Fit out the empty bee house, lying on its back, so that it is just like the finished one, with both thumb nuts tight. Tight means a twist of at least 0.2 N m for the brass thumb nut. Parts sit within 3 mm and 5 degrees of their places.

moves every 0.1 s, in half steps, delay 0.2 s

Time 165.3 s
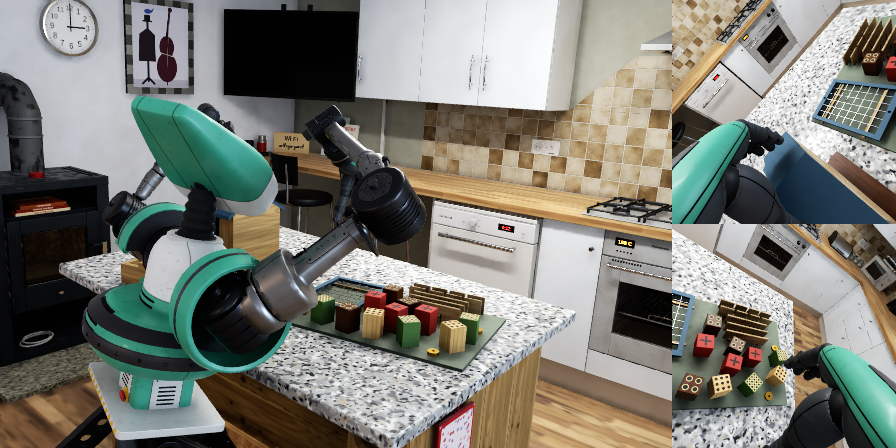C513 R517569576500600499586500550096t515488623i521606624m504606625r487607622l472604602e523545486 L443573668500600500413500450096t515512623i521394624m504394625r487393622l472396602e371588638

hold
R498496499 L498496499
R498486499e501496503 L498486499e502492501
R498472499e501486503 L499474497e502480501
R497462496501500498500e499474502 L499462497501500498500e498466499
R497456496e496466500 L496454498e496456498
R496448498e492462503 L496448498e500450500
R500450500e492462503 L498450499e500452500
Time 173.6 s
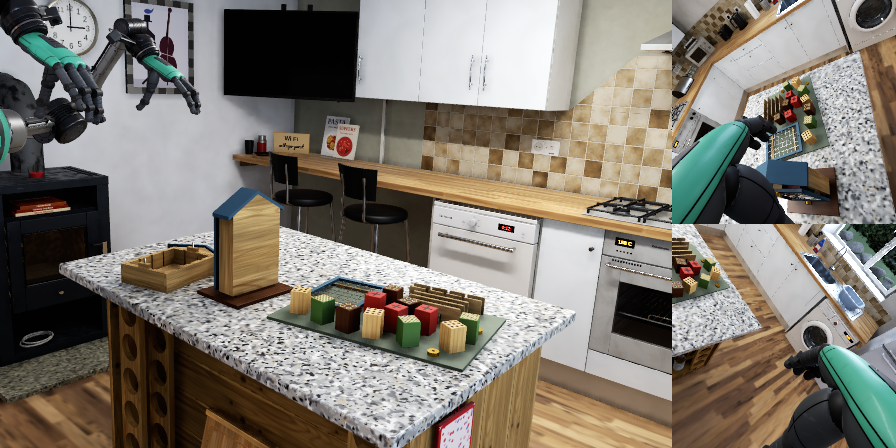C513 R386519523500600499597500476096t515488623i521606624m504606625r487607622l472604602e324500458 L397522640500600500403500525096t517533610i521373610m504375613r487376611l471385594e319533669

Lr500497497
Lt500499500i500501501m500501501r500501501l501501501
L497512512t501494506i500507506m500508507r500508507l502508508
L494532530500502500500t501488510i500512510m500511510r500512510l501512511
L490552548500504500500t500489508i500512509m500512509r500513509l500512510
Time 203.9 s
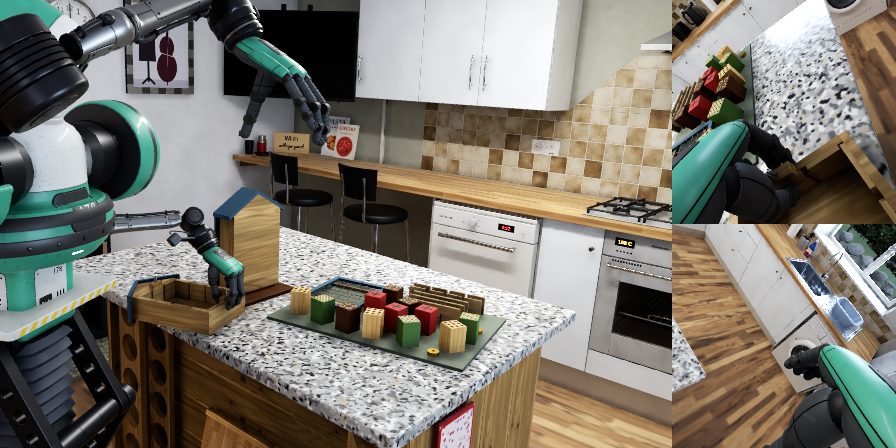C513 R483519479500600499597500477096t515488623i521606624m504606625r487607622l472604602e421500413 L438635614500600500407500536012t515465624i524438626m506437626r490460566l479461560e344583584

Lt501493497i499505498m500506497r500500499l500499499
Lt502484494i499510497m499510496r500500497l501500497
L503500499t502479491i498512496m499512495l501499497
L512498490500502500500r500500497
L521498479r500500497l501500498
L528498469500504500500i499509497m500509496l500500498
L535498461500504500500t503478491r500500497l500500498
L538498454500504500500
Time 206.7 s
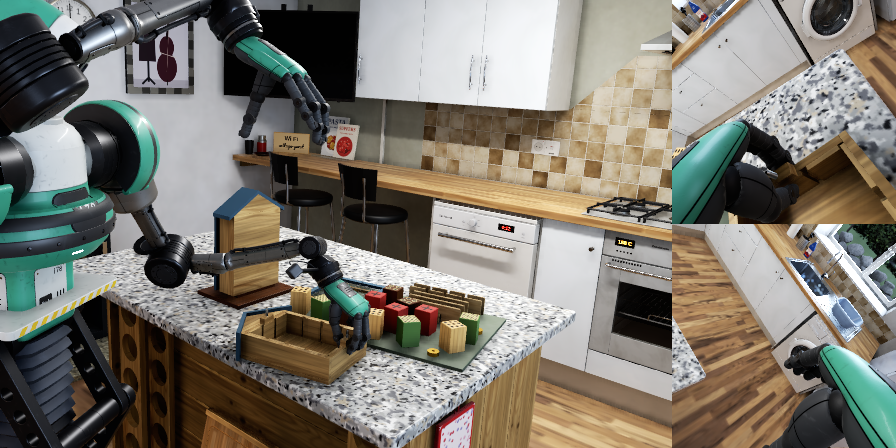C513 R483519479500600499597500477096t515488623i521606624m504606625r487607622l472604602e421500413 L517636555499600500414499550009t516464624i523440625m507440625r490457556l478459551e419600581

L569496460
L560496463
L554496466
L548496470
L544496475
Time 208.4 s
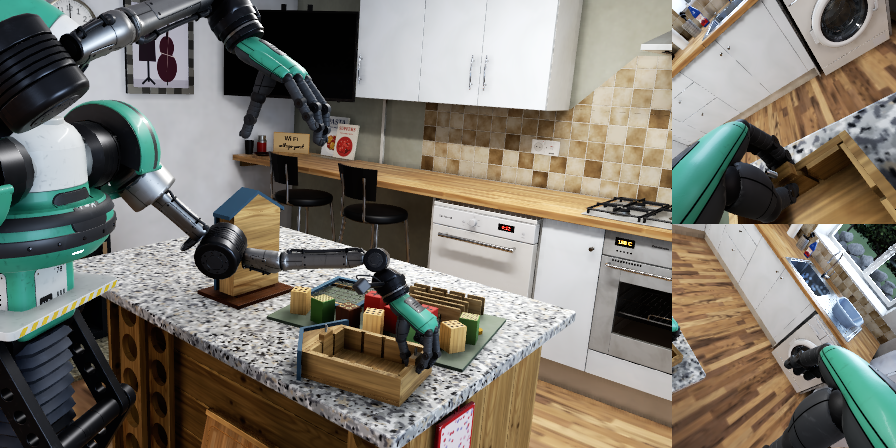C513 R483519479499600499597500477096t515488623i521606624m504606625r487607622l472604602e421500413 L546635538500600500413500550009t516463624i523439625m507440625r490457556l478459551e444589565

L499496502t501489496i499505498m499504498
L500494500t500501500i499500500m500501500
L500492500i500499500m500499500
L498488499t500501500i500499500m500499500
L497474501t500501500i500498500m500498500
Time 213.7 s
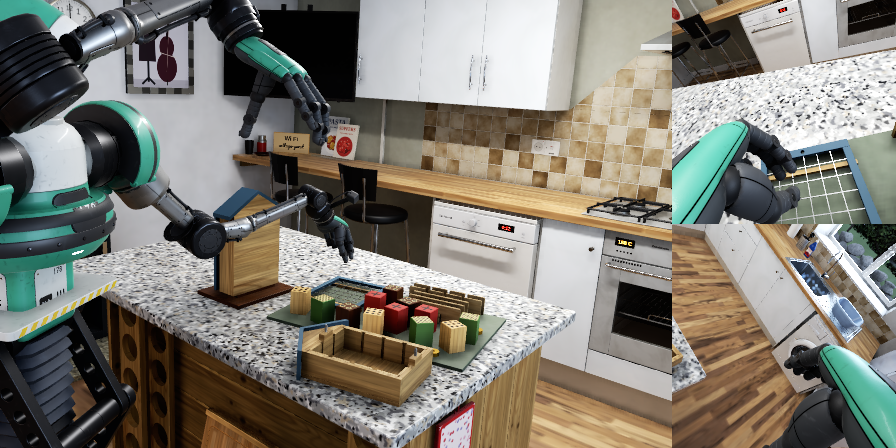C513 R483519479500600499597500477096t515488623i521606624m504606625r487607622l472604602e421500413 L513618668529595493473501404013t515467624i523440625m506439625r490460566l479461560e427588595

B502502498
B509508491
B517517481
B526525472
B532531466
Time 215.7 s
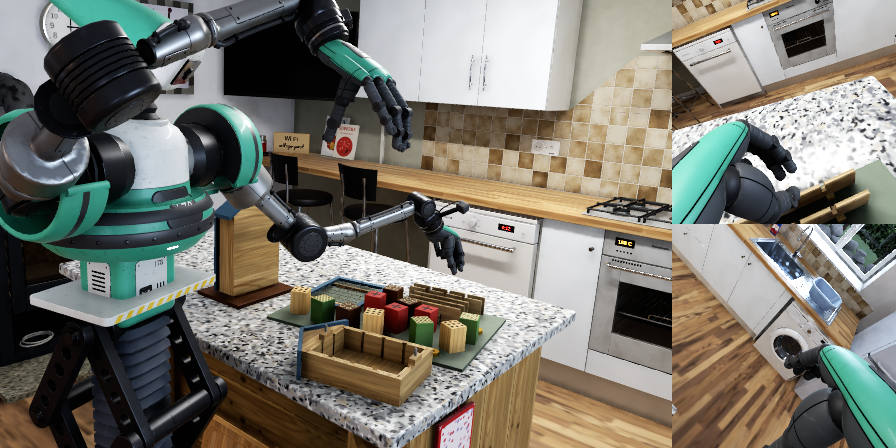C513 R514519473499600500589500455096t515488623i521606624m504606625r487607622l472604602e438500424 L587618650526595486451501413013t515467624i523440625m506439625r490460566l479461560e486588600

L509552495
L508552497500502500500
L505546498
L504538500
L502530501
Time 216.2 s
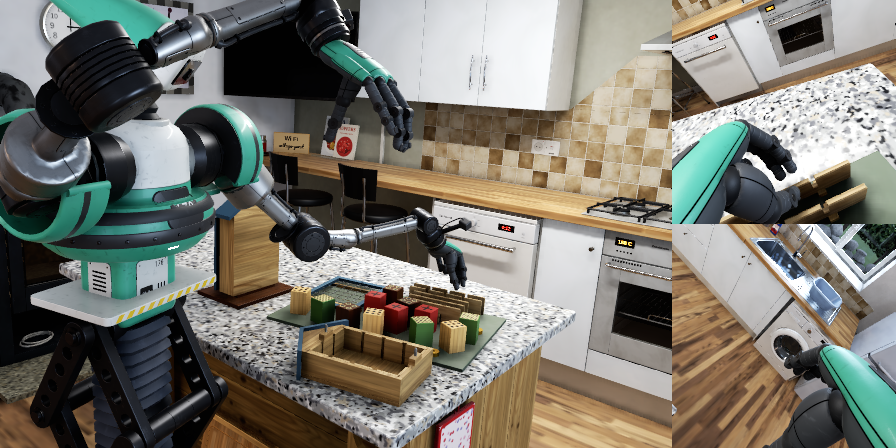C513 R513519473500600500589500455096t515488623i521606624m504606625r487607622l472604602e438500424 L589631650526596486450501413013t515467624i523440625m506439625r490460566l479461560e487588598

L498522499
L498510499
hold
L500498500
hold
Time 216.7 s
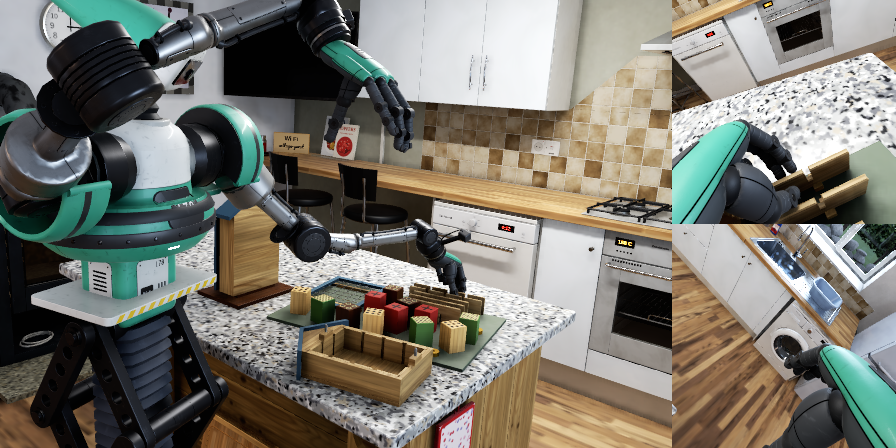C513 R513519473499600500589500455096t515488623i521606624m504606625r487607622l472604602e438500424 L589636650526595486450501413013t515467624i523440625m506439625r490460566l479461560e487588598

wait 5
Lt500496500i500504500m500504500
hold
Lt500496500i500505500m500505500
Lt500496500i500505500m500505500
Lt500496500i500505500m500505500
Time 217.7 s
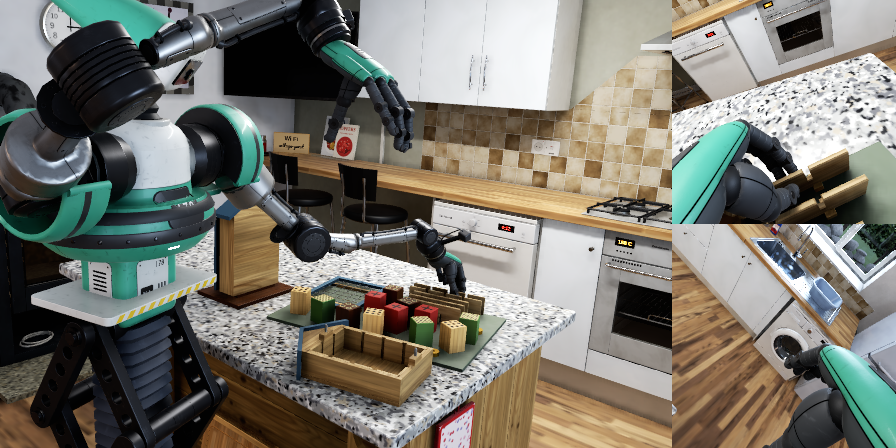C513 R513519473499600500589500455096t515488623i521606624m504606625r487607622l472604602e438500424 L589636650526595486450501413005t515464624i524443625m506443625r490460566l479461560e487588598

Lt500498499i500501499m500501499
L498500499t501491497i499503498m500503498r500500498l500500498
Lt501484494i498506497m499505496r500500497
L500484500t502483493i498508497m499507496r500500497l501500497
L500456500m499508496r500500497
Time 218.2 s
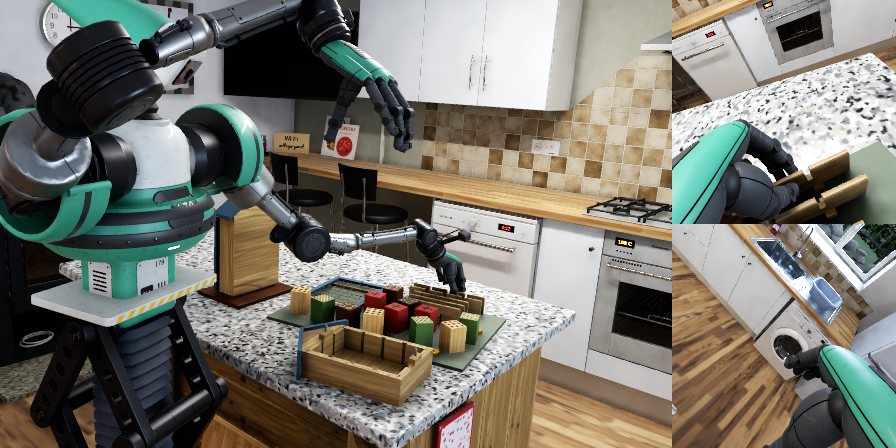C513 R513519473499600500589500455096t515488623i521606624m504606625r487607622l472604602e438500424 L589636650526595486450501413002t515462624i524445625m506445625r490460565l479461559e487588598

L498436499500508500500i498509497r500500497l501500497
L495434496500522500500t502485495r500500497
L488442488500534500500r500500497l500500498
L482452478500538500500r500500497l500500498
L477460469500540500500
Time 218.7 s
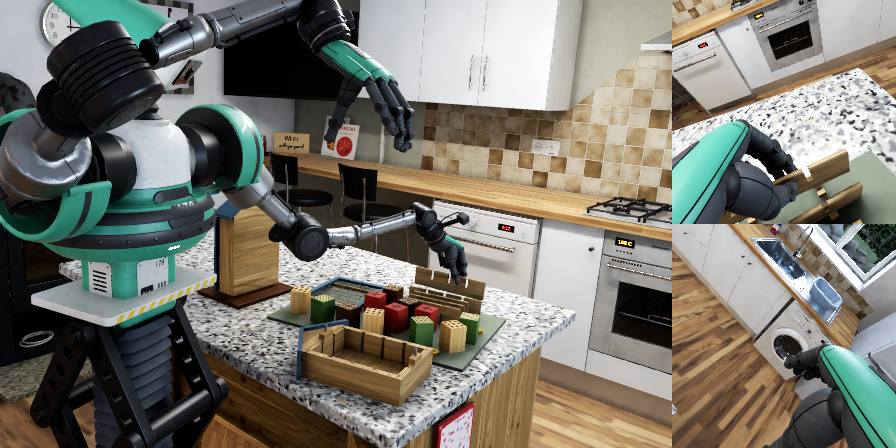C513 R513519473499600500589500455096t515488623i521606624m504606625r487607622l472604602e438500424 L588622648524596483439501421001t515462624i523446625m506446625r490460560l479460555e485588601

L474468463500540500500r500499498l500499498
L471476459500540500500
L468482456499540502500
L468486456497540501500t501484494m500507497r499499499l500499499
L468490456497540501500
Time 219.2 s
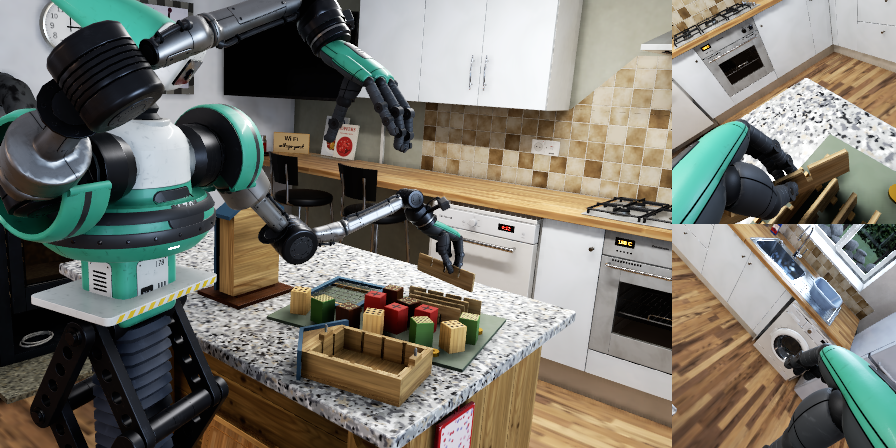C513 R513519473499600500589500455096t515488623i521606624m504606625r487607622l472604602e438500424 L581614638516596476415502448001t515462624i523446625m506446625r490459558l479459552e478591603

L466494455500540500500
L467494453500538500500r500499499l500499499
L467496453499538502500
L469498454499540502500
L469500454498540499500
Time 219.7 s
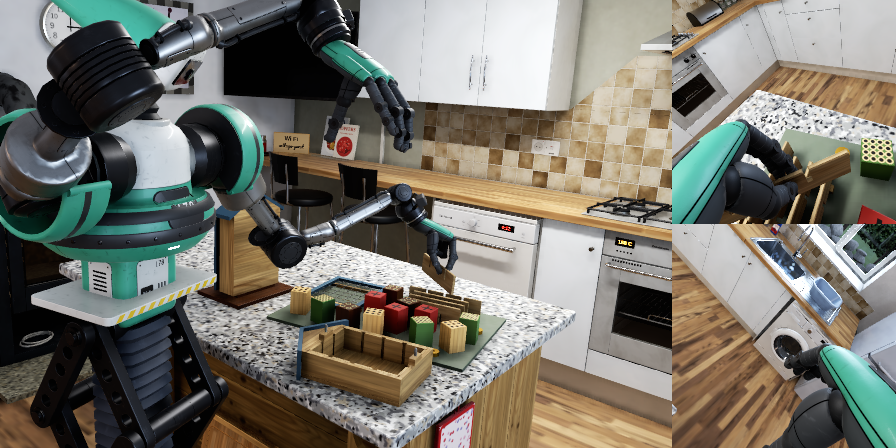C513 R513519473499600500589500455096t515488623i521606624m504606625r487607622l472604602e438500424 L572612626506596473402501481001t515462624i523446625m507445625r490458556l478458551e472594604

L466500455498540499500
L466498455499540502500
L467500453499540502500
L468500451499540502500
L468500451499538502500
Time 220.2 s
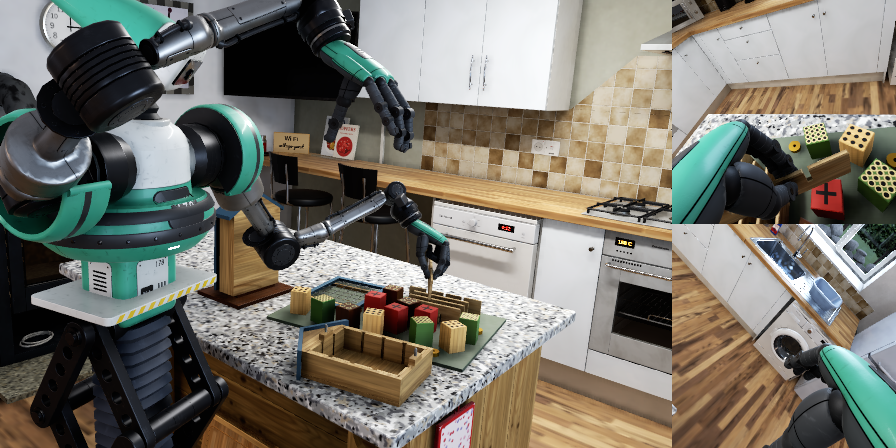C513 R513519473499600500589500455096t515488623i521606624m504606625r487607622l472604602e438500424 L563612613496596472402501518001t515462624i523446625m507445625r490458556l478458551e469595605

L467498453500538500500
L467498453500540500500
L467500453499540502500
L469498454499538502500
L469498454500538500500
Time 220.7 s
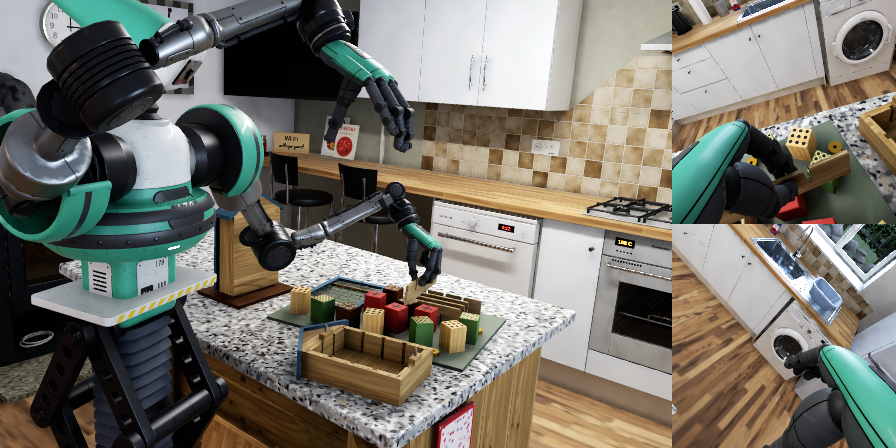C513 R513519473499600500589500455096t515488623i521606624m504606625r487607622l472604602e438500424 L554612601486596476414500552001t515462624i523446625m507445625r490458556l478458551e467596605

L467498453500540500500
L467500453500540500500e492488521
L467500453499538502500e488478539
L467498453499538502500e493476537
L467498453499538502500e498478532
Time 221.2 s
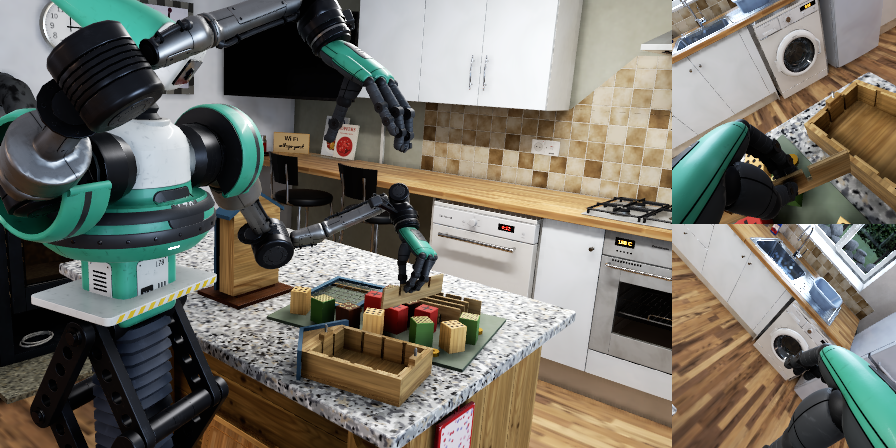C513 R513519473499600500589500455096t515488623i521606624m504606625r487607622l472604602e438500424 L545612588478596483438499579001t515462624i523446625m507445625r490458556l478458551e465593609

L467498453500540500500e502478528
L466500450500540500500e505474527
L466498450497538501500e509474522
L467500453497538501500e513480515
L467500453500538500500t502485494i499508497m499508496r500499500e517476515
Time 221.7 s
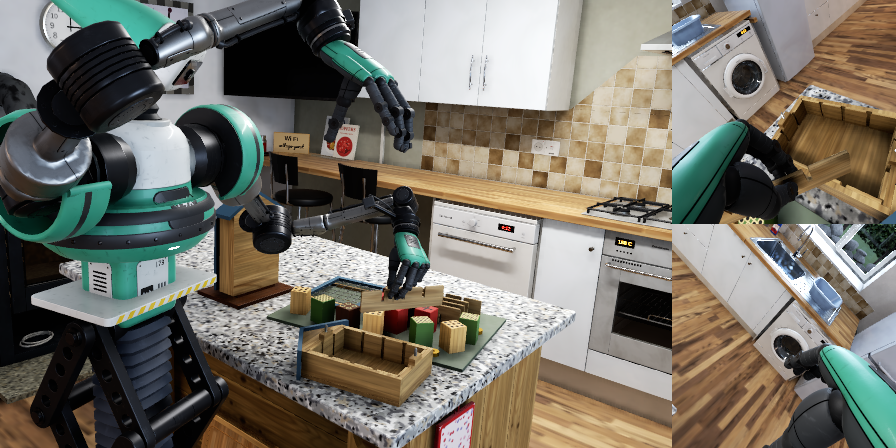C513 R513518473499600500589500455096t515488623i521606624m504606625r487607622l472604602e438500424 L536612575473596493470499595001t515462624i523446625m507445625r490458556l478458551e466587617

L468498451500538500500e521476512
L466498450500538500500e523484502
L466498450499538502500e527480504
L468498451499538502500e530476506
L467498453500538500500
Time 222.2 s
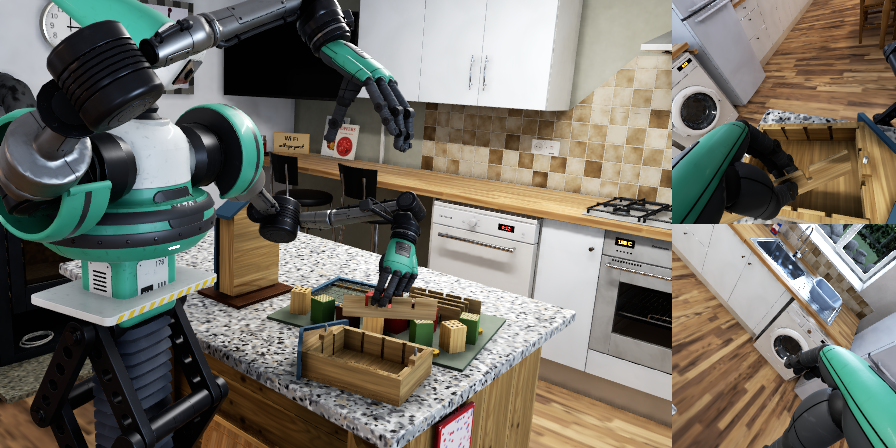C513 R513519473499600500589500455096t515488623i521606624m504606625r487607622l472604602e438500424 L527612563471596503506498600001t515462624i524446625m507445625r490457556l478458551e472582619

L466502452498540499500e530490488
L466504452498540499500e534484490
L469512458500536500500e530492484
L477528469500528500500
L487528480499520502500
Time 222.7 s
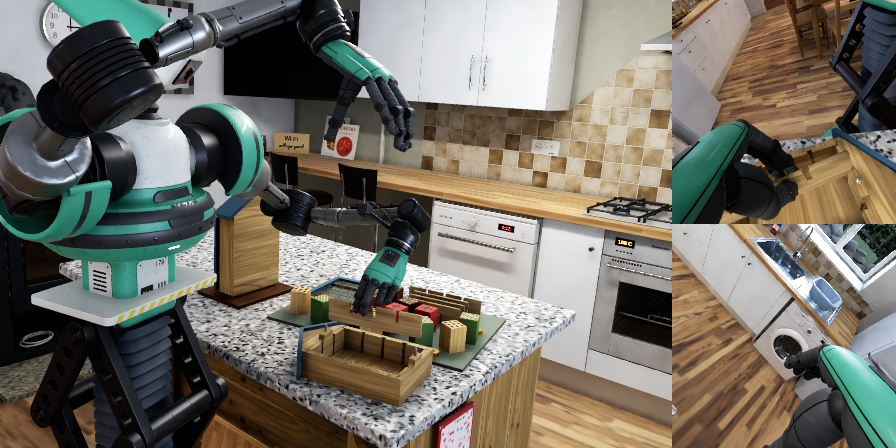C513 R513519473499600500589500455096t515488623i521606624m504606625r487607622l472604602e438500424 L518613551474596513541498591001t515462624i524446625m507445625r490457556l478458551e480578617

hold
hold
hold
hold
L496502500489496504500
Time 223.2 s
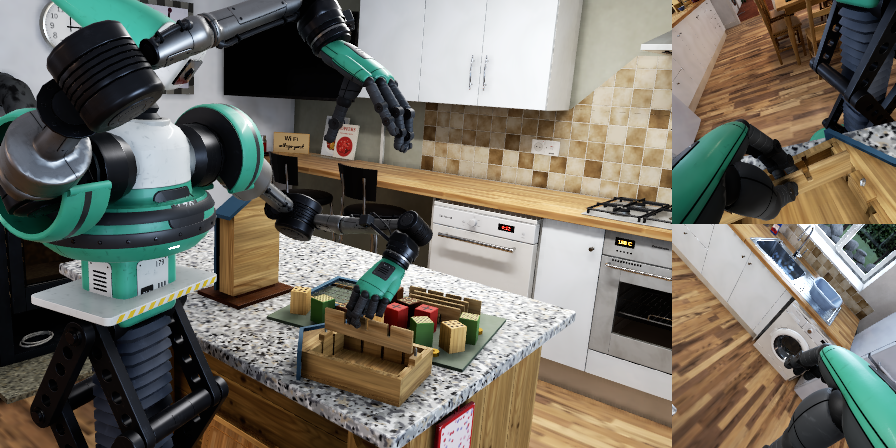C513 R513519473499600500589500455096t515488623i521606624m504606625r487607622l472604602e438500424 L517617549475596515549499587001t515462624i524446625m507445625r490457556l478458551e482580614

L492504503481492506500
L494502504486492506500
L497500501
hold
hold
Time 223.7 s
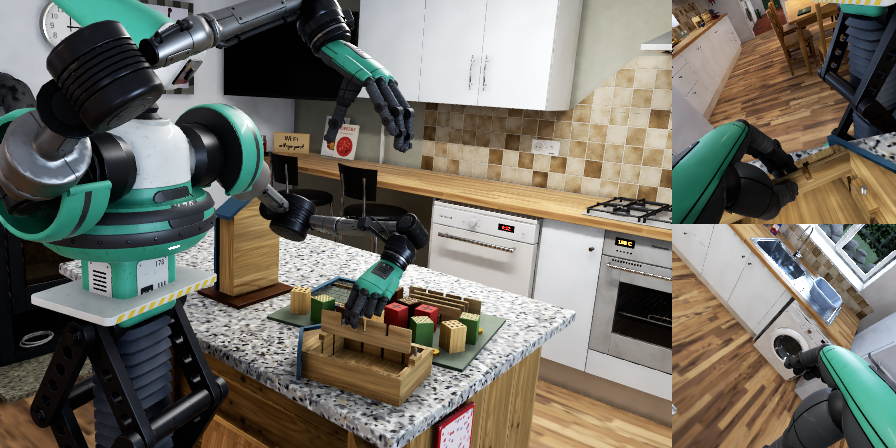C513 R513519473499600500589500455096t515488623i521606624m504606625r487607622l472604602e438500424 L516618549471596505544508589001t515462624i524446625m507445625r490457556l478458551e478581616

hold
hold
L498516499500502500500t503485495
L498532499
L500532500
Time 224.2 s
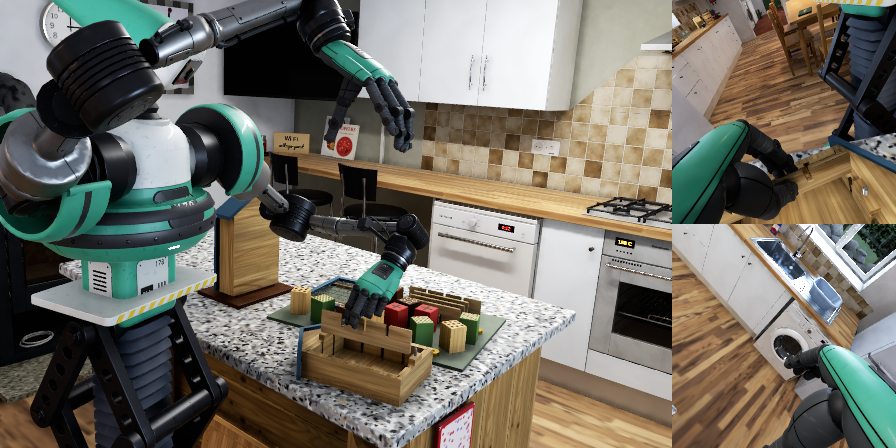C513 R513519473499600500589500455096t515488623i521606624m504606625r487607622l472604602e438500424 L515619548471595506545508589001t515462624i524446625m507445625r490457556l478458551e478581615

L500524500
L500524500
L500524500
L500516500
hold
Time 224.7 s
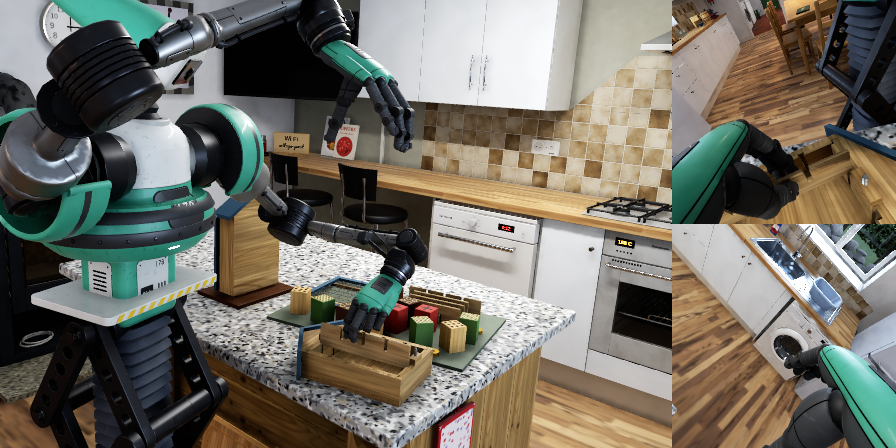C513 R513519473499600500589500455096t515488623i521606624m504606625r487607622l472604602e438500424 L516627548471595506545508589001t516462624i524446625m507446625r490457556l478458551e477583614

hold
hold
L498514499
L500530500
L500536500
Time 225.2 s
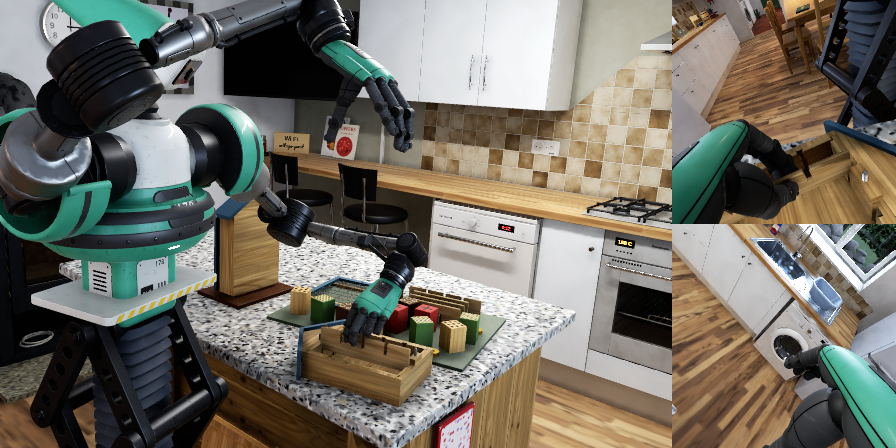C513 R513519473499600500589500455096t515488623i521606624m504606625r487607622l472604602e438500424 L516628548471595506545508589001t516462624i524446625m507446625r490457556l478458551e477584614

L500532500
L500524500
L500518500
hold
L500502500
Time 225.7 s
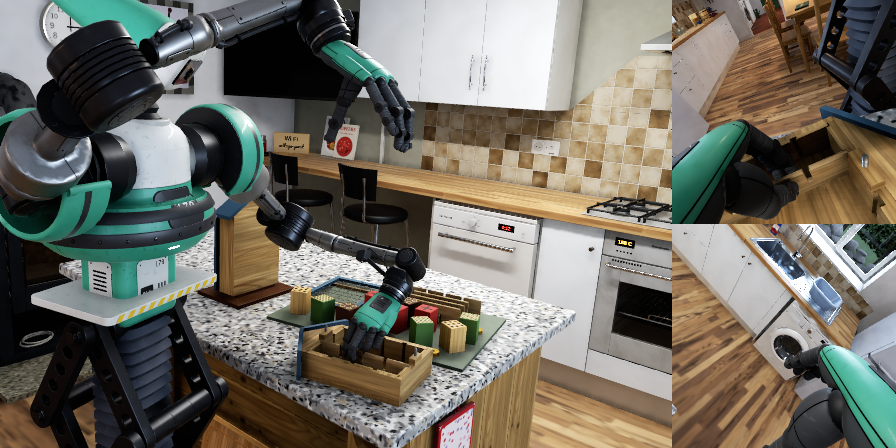C513 R513519473499600500589500455096t515488623i521606624m504606625r487607622l472604602e438500424 L516636548471595506545508589001t516462624i524446625m507446625r490457556l478458551e477586612

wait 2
Lt501492497i499504498m499504498
L500498500t500501500i500501500m500501500
L500496500i500499500m500499500
L500490500t500501500i500498500m500498500
L500472500503492499500t500501500i500498500m500498500
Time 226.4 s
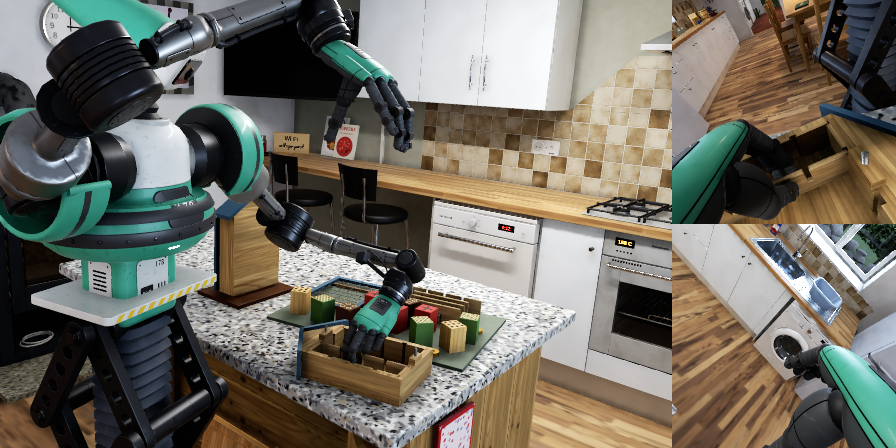C513 R513519473499600500589500455096t515488623i521606624m504606625r487607622l472604602e438500424 L516636548471595506545508589004t515463624i524445626m506445626r490457556l478458551e477586612

L504452502503484499500t500502500i500497500m500497500
L514446507503474499500t500503500i500497500m500497500
L525450512504466500500t500502500i500496500m500497500r500501504l500500502
L537460516507462499500l501502505
L544468519505460498500r500503504l501504505
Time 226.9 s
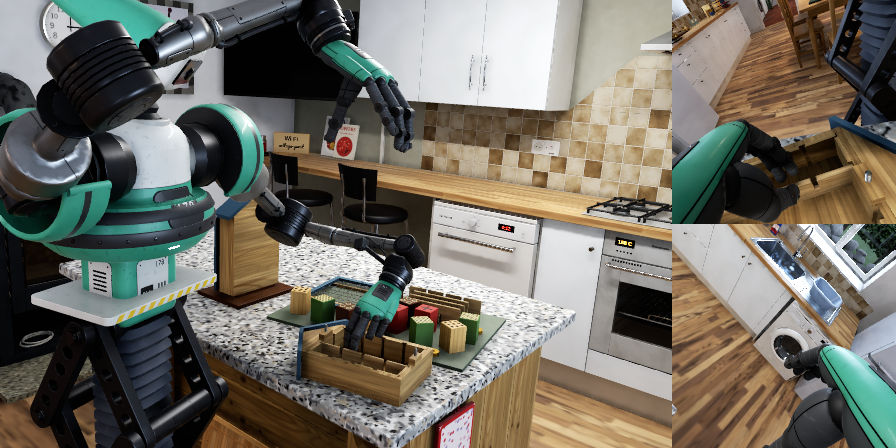C513 R513519473499600500589500455096t515488623i521606624m504606625r487607622l472604602e438500424 L518627549471596504532506594010t515466624i524441625m506441625r490457556l478458551e475582617

L549478522505460498500r500501505l501502505
L551484523505460498500t500501500r500501505l500500503
L552488525505462498500r500499503l500500503
L551490527507462499500r500500502
L550494529507462499500
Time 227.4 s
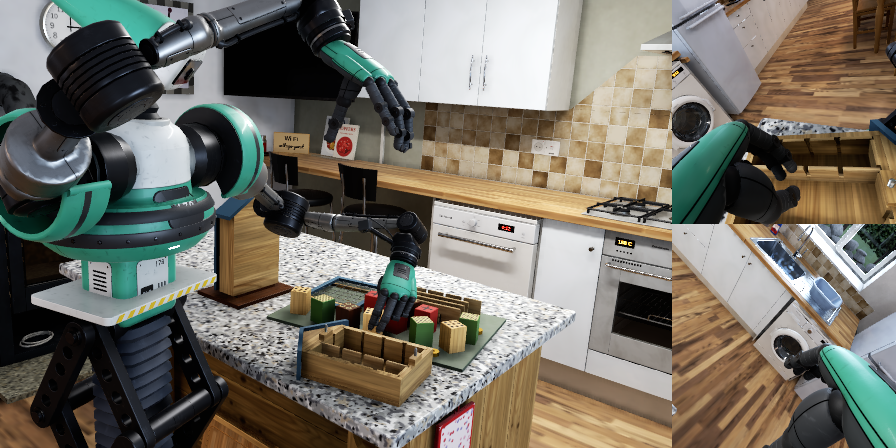C513 R513519473499600500589500455096t515488623i521606624m504606625r487607622l472604602e438500424 L530620554472596498496501600013t515467624i524439626m506440625r490460564l479461558e474579620

L552496530505460498500
L549498531505460498500
L549498533505462498500
L547498536506462496500
L545500535508462497500
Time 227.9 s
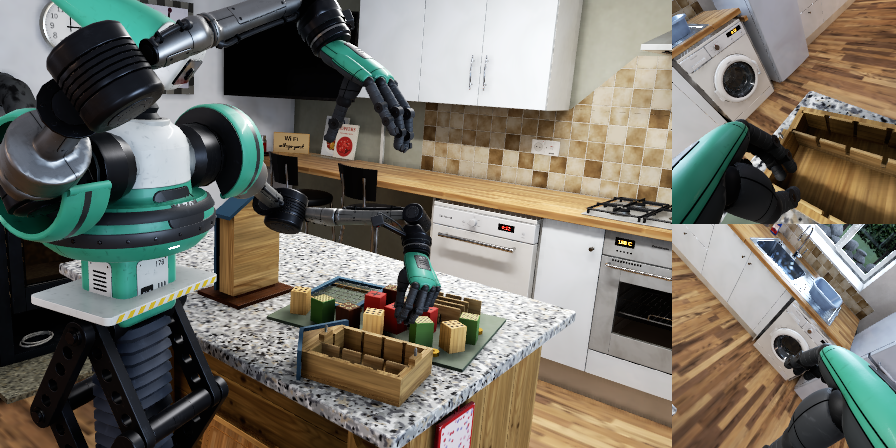C513 R513519473499600500589500455096t515488623i521606624m504606625r487607622l472604602e438500424 L544619562474596493461496592013t515467624i524439626m506440626r490460566l479461559e474578621

L544500537507460499500
L543500539505460498500
L542500541505462498500
L541500540506462496500
L540498542506462496500
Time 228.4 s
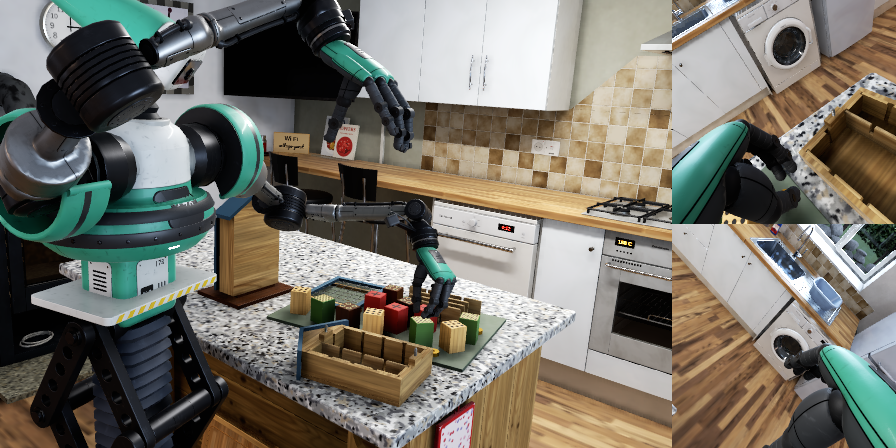C513 R513519473499600500589500455096t515488623i521606624m504606625r487607622l472604602e438500424 L556619572478597490431492572013t515467624i524439626m506440626r490460566l479461559e473576623

L538500545507460499500
L535500546507460499500
L535500546507462499500
L532500549505462498500
L531498551506462496500
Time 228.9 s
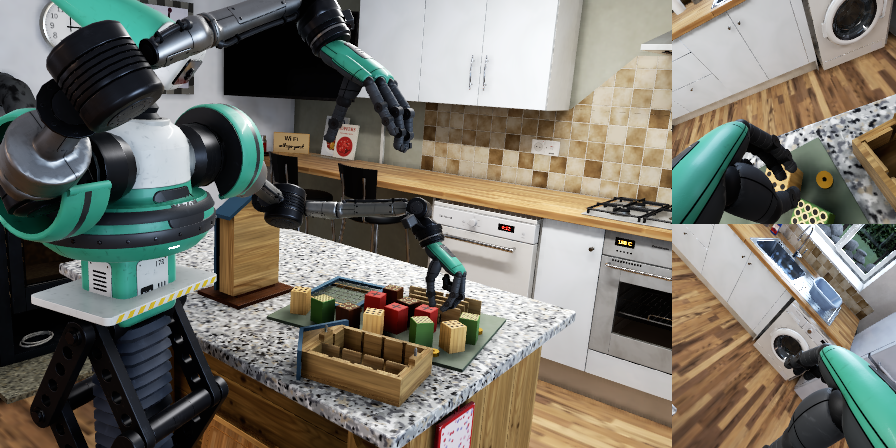C513 R513519473499600500589500455096t515488623i521606624m504606625r487607622l472604602e438500424 L567619584484598488410490543013t515467624i524439626m506440626r490460566l479461559e473575624

L529500550508460497500
L526500551507460499500
L526500553505462498500
L524498552505462498500
L521500553507460499500
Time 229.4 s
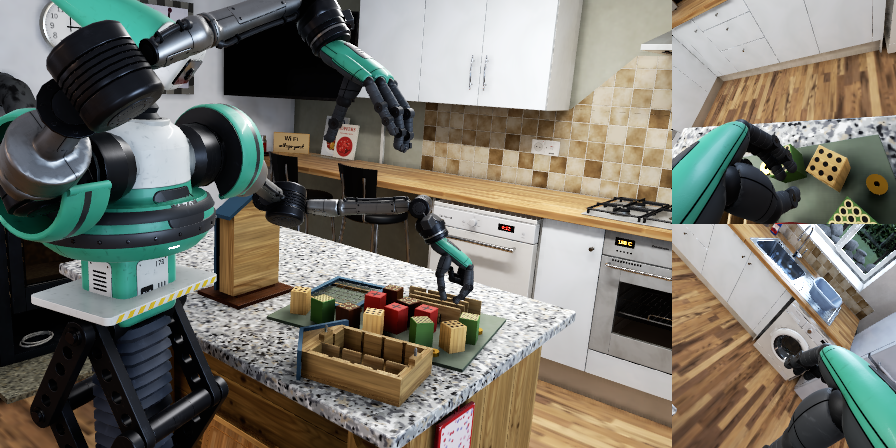C513 R513519473499600500589500455096t515488623i521606624m504606625r487607622l472604602e438500424 L575619597489599488401490508013t515467624i524439626m506440626r490460566l479461559e474574624

L520500554507460499500
L519498556507462499500
L518498555507462499500
L515500556508462497500
L513500555508462497500e512492499
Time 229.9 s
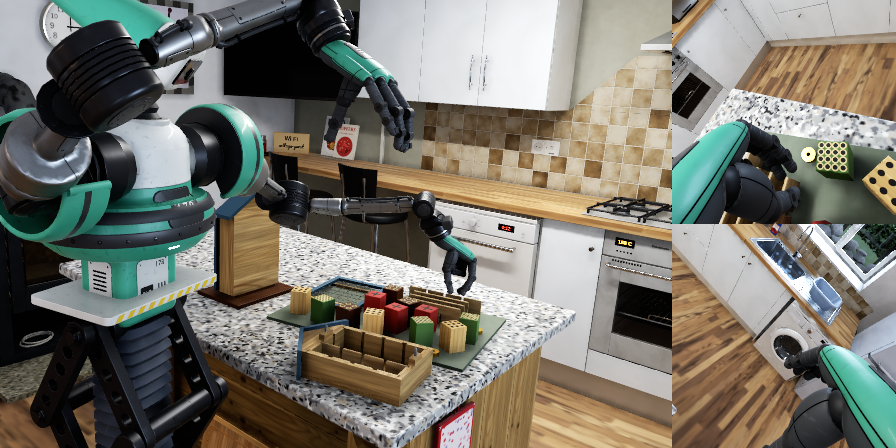C513 R513519473499600500589500455096t515488623i521606624m504606625r487607622l472604602e438500424 L581618612494599491404492472013t515467624i524439626m506440626r490460566l479461559e476573623

L511498554505462498500e514490498
L510500556505460498500
L508500557507460499500
L508502557507462499500
L506504556507462499500
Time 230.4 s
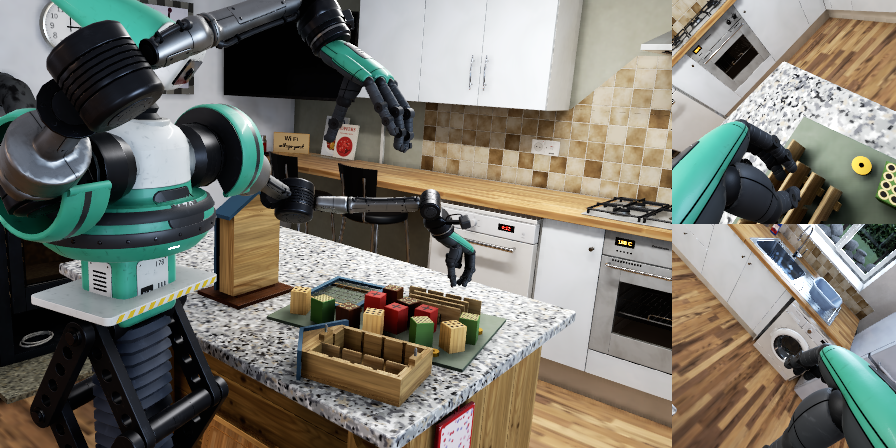C513 R513519473499600500589500455096t515488623i521606624m504606625r487607622l472604602e438500424 L584619627499600494421496439013t515467624i524439626m506440626r490460566l479461559e480571622

L505510554507462499500
L503522544507464499500
L502530532505468498500
L501522516503480499500
L499508506
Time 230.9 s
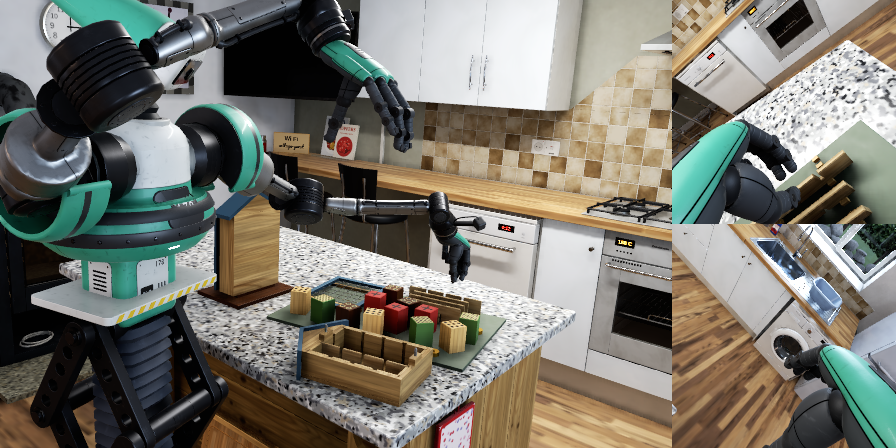C513 R513519473499600500589500455096t515488623i521606624m504606625r487607622l472604602e438500424 L585622641500600500446500416013t515467624i524439626m506439626r490460566l479461559e486572617

hold
hold
L499516497
L498534495500502500500
L498540495
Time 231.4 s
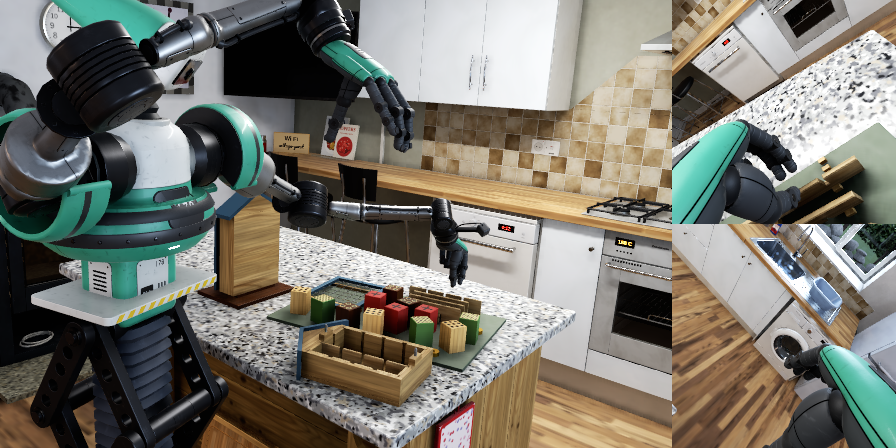C513 R513519473499600500589500455096t515488623i521606624m504606625r487607622l472604602e438500424 L585624643501600501451501413013t515467624i524439626m506440626r490460566l479461559e487573616

L498534499
L500528500
L500522500
L500512500
hold
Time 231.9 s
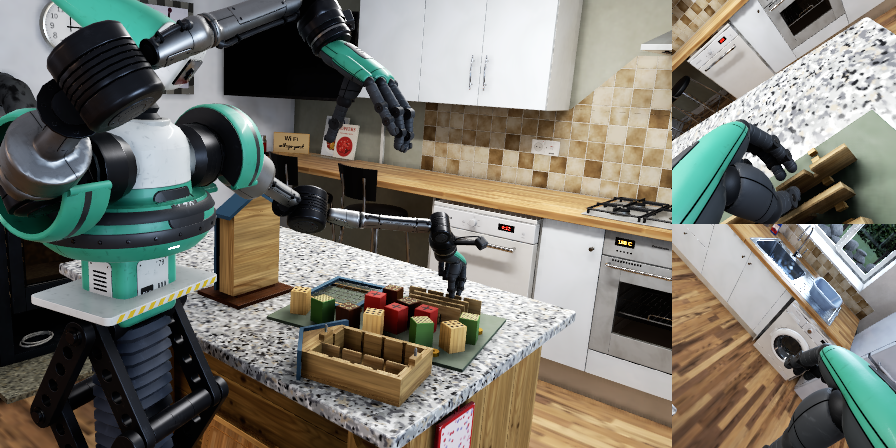C513 R513519473499600500589500455096t515488623i521606624m504606625r487607622l472604602e438500424 L585634642501600500450501413013t515467624i524439626m506439626r490460566l479461559e487575613

hold
hold
Lt500495500i500506500m500505500
hold
Lt500495500i500506500m500506500
Lt500496500i499506500m500506500
